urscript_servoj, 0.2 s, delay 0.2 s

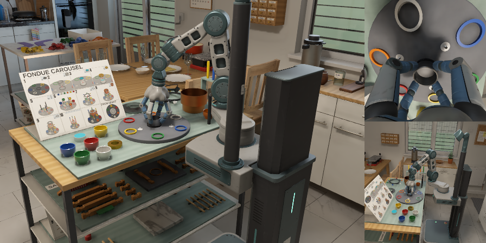R joints 29 -65 3 131 -1 39 -83, 455 111 63, 9 9 -99, -50 87 3, 53, tips 0 -36 157, 37 0 157, 0 37 157, -35 0 157. Torso joints 588. Base. Camera -762 990 673, 70 -60 -39, -65 -76 1
servoj([0.5038, -1.1378, 0.0539, 2.2781, -0.0222, 0.6855, -1.4421])
rq_move(170)
set_thumb([0.000, -0.036, 0.157])
set_index([0.037, 0.000, 0.157])
set_middle([0.000, 0.037, 0.157])
set_ring([-0.035, 0.000, 0.157])
set_torso([0.588])
set_base([0.000, 0.000, 0.0000])

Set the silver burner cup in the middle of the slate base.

servoj([0.5031, -1.1373, 0.0571, 2.2805, -0.0220, 0.6795, -1.4422])
rq_move(159)
set_thumb([0.000, -0.040, 0.157])
set_index([0.042, 0.000, 0.157])
set_middle([0.000, 0.041, 0.157])
set_ring([-0.040, 0.000, 0.157])
set_base([0.000, 0.000, -0.0002])
